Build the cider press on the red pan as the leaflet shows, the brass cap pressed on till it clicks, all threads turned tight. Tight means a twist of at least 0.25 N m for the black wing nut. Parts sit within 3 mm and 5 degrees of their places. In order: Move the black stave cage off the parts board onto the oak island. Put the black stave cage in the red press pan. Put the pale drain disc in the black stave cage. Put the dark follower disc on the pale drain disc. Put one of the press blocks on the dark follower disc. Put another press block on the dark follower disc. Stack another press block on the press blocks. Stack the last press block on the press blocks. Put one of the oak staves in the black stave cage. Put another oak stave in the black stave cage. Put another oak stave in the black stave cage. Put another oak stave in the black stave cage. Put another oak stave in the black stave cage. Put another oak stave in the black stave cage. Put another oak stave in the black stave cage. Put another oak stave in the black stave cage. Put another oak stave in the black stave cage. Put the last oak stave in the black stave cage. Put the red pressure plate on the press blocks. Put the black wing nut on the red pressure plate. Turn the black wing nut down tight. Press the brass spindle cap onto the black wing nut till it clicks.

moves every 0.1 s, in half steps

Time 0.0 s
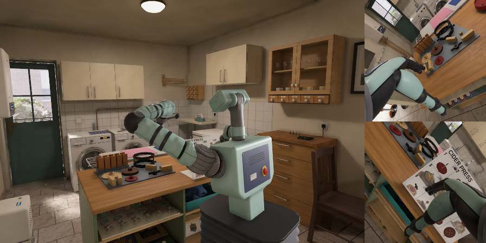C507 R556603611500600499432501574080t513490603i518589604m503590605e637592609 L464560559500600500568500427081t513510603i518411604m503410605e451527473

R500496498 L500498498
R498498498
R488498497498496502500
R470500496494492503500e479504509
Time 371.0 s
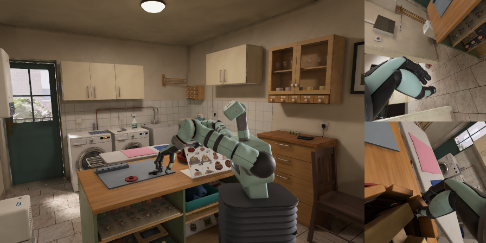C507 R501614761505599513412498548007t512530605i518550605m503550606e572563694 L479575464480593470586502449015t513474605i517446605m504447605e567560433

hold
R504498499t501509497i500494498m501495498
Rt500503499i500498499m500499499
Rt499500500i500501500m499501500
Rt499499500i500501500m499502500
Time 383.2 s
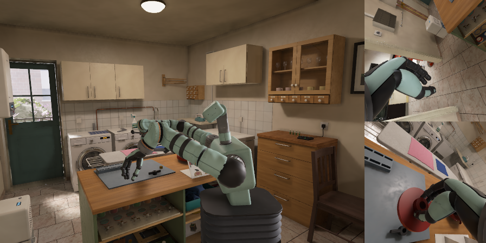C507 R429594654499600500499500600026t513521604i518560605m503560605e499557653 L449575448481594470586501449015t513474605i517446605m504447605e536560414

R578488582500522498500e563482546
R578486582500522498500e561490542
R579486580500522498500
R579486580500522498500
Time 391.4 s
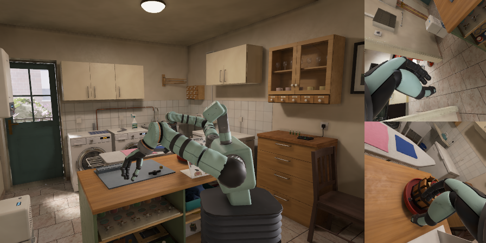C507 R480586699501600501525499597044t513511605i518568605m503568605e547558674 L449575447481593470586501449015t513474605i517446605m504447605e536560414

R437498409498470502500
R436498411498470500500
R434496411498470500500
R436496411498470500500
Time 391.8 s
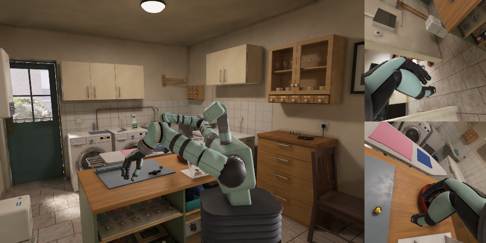C507 R465586679501600501503499600044t513511605i518568605m503568605e536556672 L449575447481593470586501449015t513474605i517446605m504447605e536560414

R439498410498470502500e440486480
R438498412500470502500
R438496414500470502500
R438498414498472500500
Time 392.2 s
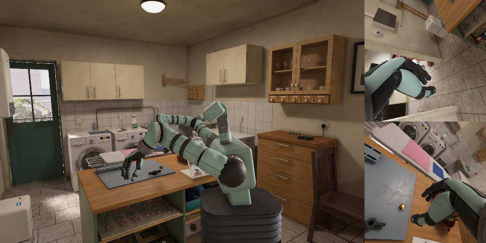C507 R451586660501600501480499598044t513511605i518568605m503568605e523554668 L449575447481593470586501449015t513474605i517446605m504447605e537560414

R438496414498472500500
R438496414500470502500
R438498414500470502500
R438498414498470502500
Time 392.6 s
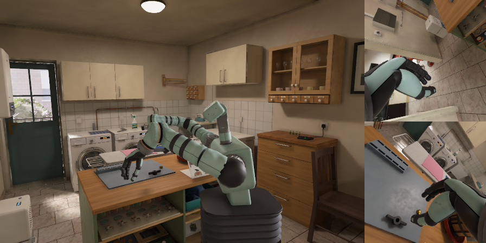C507 R436586640501600501459500591044t513511605i518568605m503568605e508553659 L449575447481593470586501449015t513474605i517446605m504447605e537560414

R438496414498470502500
R438498416500472502500
R438500416500472502500
R438506416500470502500
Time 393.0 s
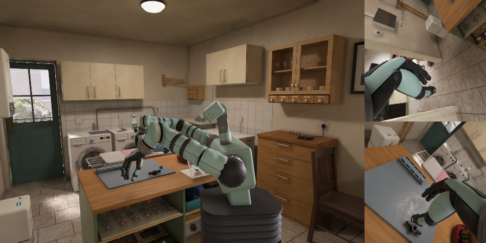C507 R422586621502600500440501580044t513511605i518568605m503568605e495555647 L449575447481593470586501449015t513474605i517446605m504447605e537560414

R443526422500472504500
R452550434500476504500
R469576458500484502500
R484596480498492502500
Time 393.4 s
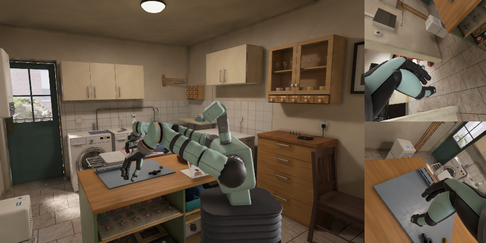C507 R411597606501600501427500568044t513511605i518568605m503568605e486563638 L449575447481593470586502449015t513474605i517446605m504447605e537559414

R495604493
R500604500
R504604502
R504598502
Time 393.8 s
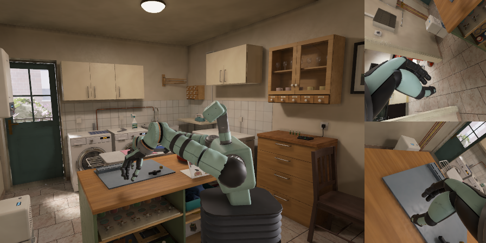C507 R410621605501600500426501567044t513511605i518568605m503568605e484575639 L449575447481593470586502449015t513474605i517446605m504447605e537559414

R502580502
R502558502
R504530502
hold
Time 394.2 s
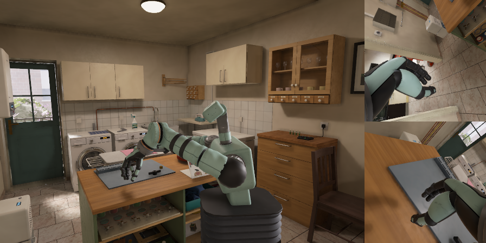C507 R410635605501600500426501567044t513511605i518568605m503568605e484582639 L449575447481593470586502449015t513474605i517446605m504447605e537559414

hold
R502496500
hold
R502498500e495472491
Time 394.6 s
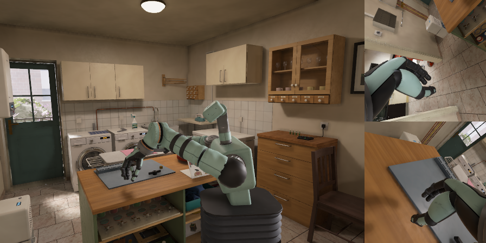C507 R410635605501600500426501567044t513511605i518568605m503568605e484582639 L449575447481593470586502449015t513474605i517446605m504447605e537559414

Re494442485
Re494438481
Re495438475
Re498440471
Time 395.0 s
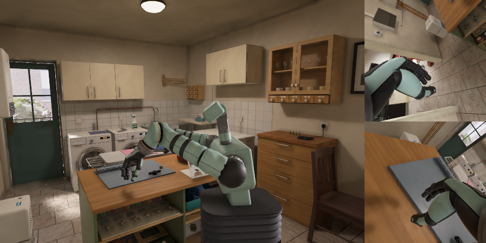C507 R410635605500600500426500567044t513511605i518568605m503568605e483569636 L449575447481593470586502449015t513474605i517446605m504447605e537560414

Re495444463
Re495448459
Re496448453
R502496500e497452443
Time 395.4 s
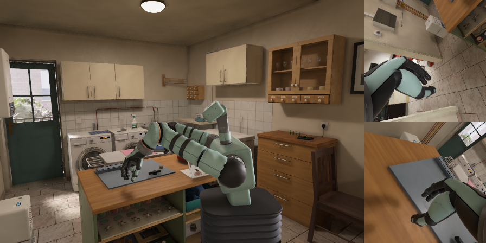C507 R410635605500600499426500567044t513511605i518568605m503568605e483556627 L449575447481593470586502449015t513474605i517446605m504447605e537560414

R504496500e496456437
R504498502e498470449
hold
hold
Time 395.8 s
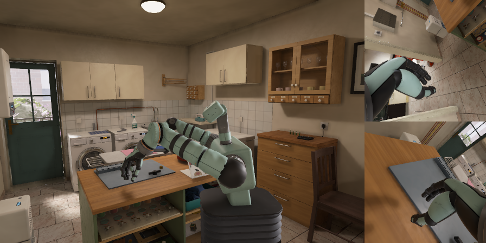C507 R410635605500600500426500567044t513511605i518568605m503568605e483548618 L449575447481594470586502449015t513474605i517446605m504447605e537560414

hold
hold
hold
B497497492
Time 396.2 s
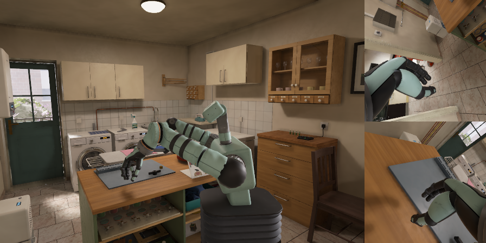C507 R410635605500600500426500567044t513511605i518568605m503568605e483548618 L448575447481594470586502448015t513474605i517446605m504447605e537560414

B490492476
B482487459
B476483447
B474481443
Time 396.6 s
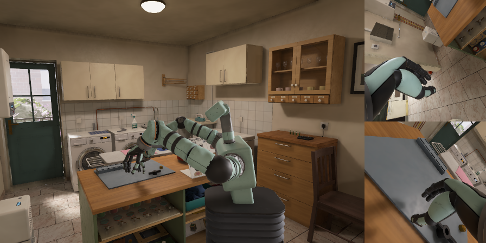C507 R428635633500600500436500577044t513511605i518568605m503568605e500548633 L445575471477593473578502437015t513474605i517446605m504447605e529559424

B476483448
B482486459
B490492476
hold
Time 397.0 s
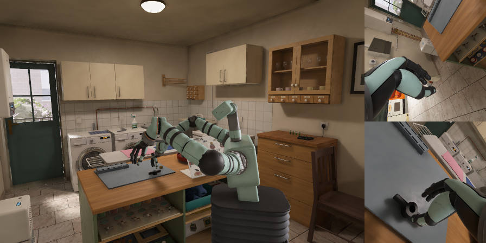C507 R446635653500600499444501583044t513511605i518568605m503568605e518549647 L446574490474593475571501430015t513474605i517446605m504447605e522560437

hold
hold
hold
hold
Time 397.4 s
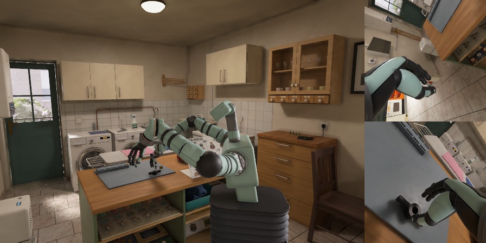C507 R444635652500600500444500583044t513511605i518568605m503568605e519548647 L444575489474594476571502430015t513474605i517446605m504447605e523560436

hold
hold
hold
R502522500t500499500i500501500m500501500e491522505
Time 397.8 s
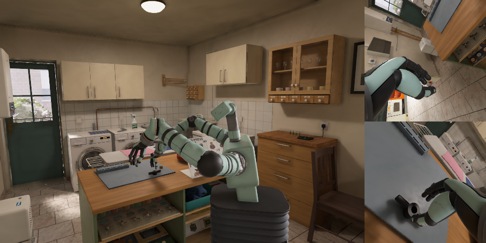C507 R445636652500600500444500583044t513511605i518568605m503568605e519549647 L445575489474594476571501430015t513474605i517446605m504447605e523560437

R506542503e490540515
R505544505e490544519
R503538504e494540515
R502516502e497524510
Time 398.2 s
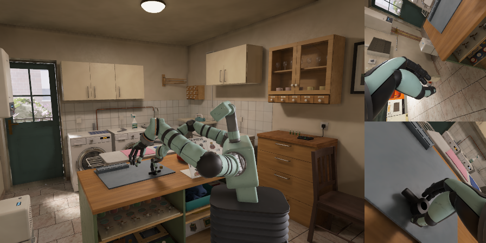C507 R445645652501600500444501583045t513510605i518568605m503569605e517556650 L445575489474594476571502430015t513474605i517446605m504447605e522560437

hold
hold
hold
hold
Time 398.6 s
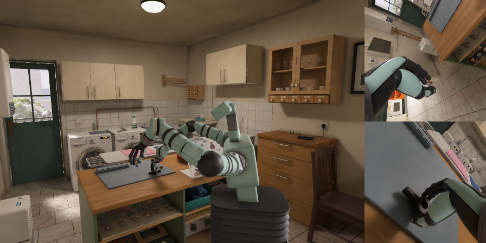C507 R445645652500600500444500583045t513510605i518568605m503569605e517557651 L445575489474593476571502430015t513474605i517446605m504447605e523560436

hold
R502498502
R503498506
hold
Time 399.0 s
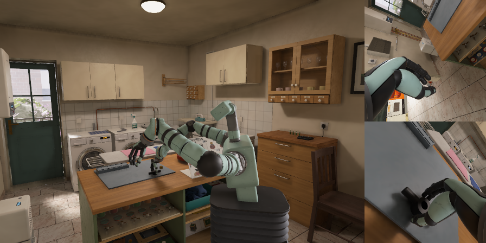C507 R445646653500600500444500583045t513510605i518568605m503569605e517558651 L445575489474593476571502430015t513474605i517446605m504447605e523560436

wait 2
Rt500503500i500498500m500498500
Rt500508500i500492500m500492500
Rt500512500i500488500m500488500
Rt500511500i500488500m500488500
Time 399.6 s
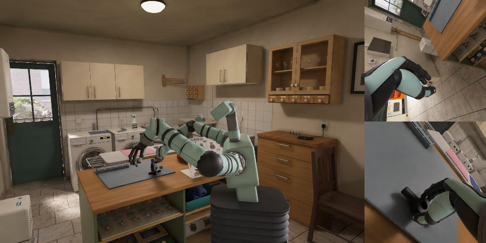C507 R445646653500600500444500583033t513516605i518561606m503562605e517558651 L445575489474594476571502430015t513474605i517446605m504447605e523560436

Rt500501500i500500499m500502500
Rt501508498i499497498m500502499
Rt502518495i499491497m500499498
Rt502522493i499487497m500495498
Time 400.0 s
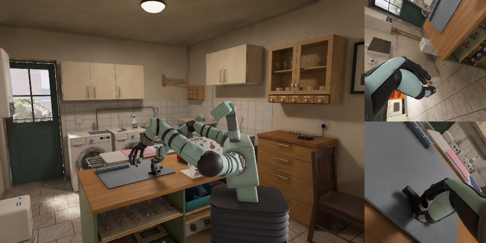C507 R445646653500600500444500583028t513519604i518560605m503560605e517558651 L445575489474593476571502430015t513474605i517446605m504447605e523560436

R504494502t501517495i500488497m500496499 L504496500
R506472503t501514496i500487497m501494499e510498515 L503496492
R507448507e521492529 L502496486
R526438531500504500500e536488547 L503496488500498500500
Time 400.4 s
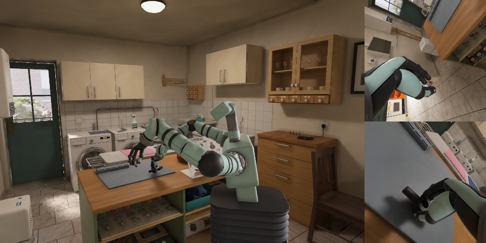C507 R446640653500600500444500583027t512520604i518559605m504560605e520556655 L444575487474594476571502430015t513474605i517446605m504447605e524559436

R547442558500506500500t502518495i499487496m500494498e550478555
R557450574500508500500t502521494i499486496m500493498e559480558
R561454580500510500500t503523493i499484496e563492560
R561456580500510500500m500493498
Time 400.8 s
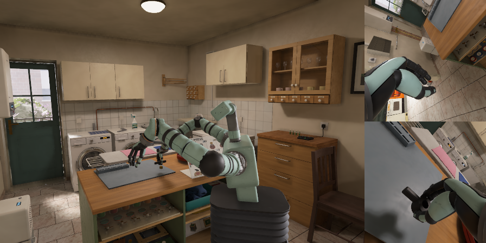C507 R457629668500600500449500586026t512520604i518559605m504559605e534552668 L445575486475594476572501430015t513474605i517446605m504447605e524559436

R559454580500510500500
R561456578500510498500
R561454578500508498500
R561454578500508500500
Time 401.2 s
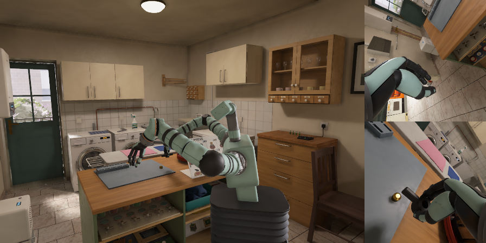C507 R469620685500600500455500589026t512520604i519558605m503559605e550549678 L445575486475594476572501430015t513474605i517446605m504447605e524559436

R561454578500510500500 L504496500
R561454578500510498500e561514526
R559454576500510498500e560516522
R559454578500510500500e557510515
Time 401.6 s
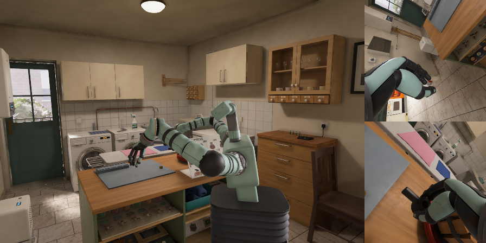C507 R482611703500600499461501592026t512520604i519558605m503559605e566552684 L445575487475594476572501430015t513474605i517446605m504447605e524559436

R559452576502508500500e551506510
R559454576502508500500
R561454576500510498500
R559454576500510498500
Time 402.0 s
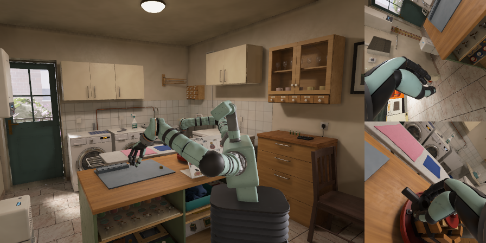C507 R495601720500600499468501595026t512520604i519558605m503559605e578554686 L445575487474594476572501430015t513474605i517446605m504447605e524560436

R559454576502510500500
R559452576502510500500
R559454576502510500500
R559458574502508500500
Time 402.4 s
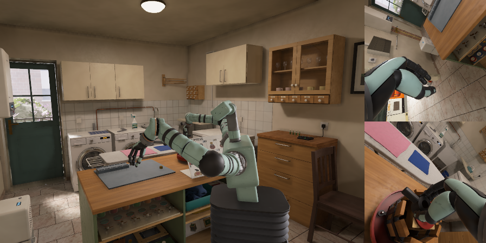C507 R508592738500600499475500597026t512520604i519558605m503559605e584556687 L445575487474594476572501430015t513474605i517446605m504447605e524560436

R558466572502508500500
R543488556502508500500
R528510536
R514510516502502498500
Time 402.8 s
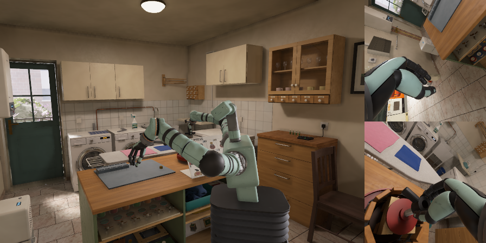C507 R518590751500600500479500598026t512520604i519558605m503559605e585556687 L445575487474594475572501430015t513474605i517446605m504447605e524560436

R506500503
hold
hold
hold
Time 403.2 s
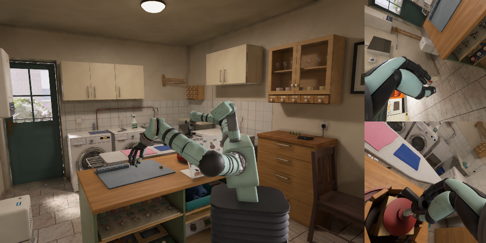C507 R518590751500600500480500598026t512520604i519558605m503559605e585557687 L445575487474594475572501430015t513474605i517446605m504447605e524560436

hold
R503494494
hold
hold
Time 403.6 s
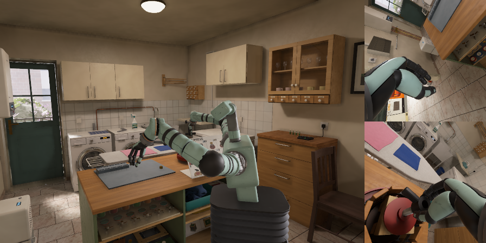C507 R518590751500600500480500598026t512520604i519558605m503559605e585557687 L445575487474594475572501430015t513474605i517446605m504447605e524560436

R502496496500502500500
R501496492502506502500t504523493m500492497
R501496488501510504500
R501494490501508504500
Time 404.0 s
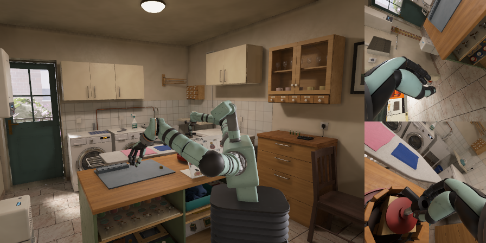C507 R518590750498600501485499599026t513520604i519558605m503559605e586557687 L445575487475594475572501430015t513474605i517446605m504447605e524560436

hold
hold
hold
R502496498500498500500
R504500499500496502500
